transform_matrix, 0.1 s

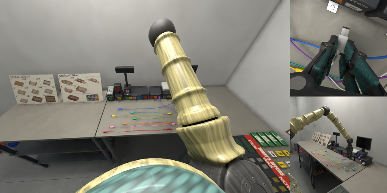R 636 -638 87, 5 -2 -100, -33 -94 1, 15. Base. Head -27 42. Camera 126 -39 763, 66 -34 -67, -46 -89 0
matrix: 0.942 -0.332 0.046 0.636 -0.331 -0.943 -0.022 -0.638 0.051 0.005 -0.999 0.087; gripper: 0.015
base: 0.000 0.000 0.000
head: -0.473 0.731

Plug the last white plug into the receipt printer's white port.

matrix: 0.913 -0.405 0.044 0.646 -0.404 -0.914 -0.025 -0.643 0.050 0.005 -0.999 0.056; gripper: 0.000
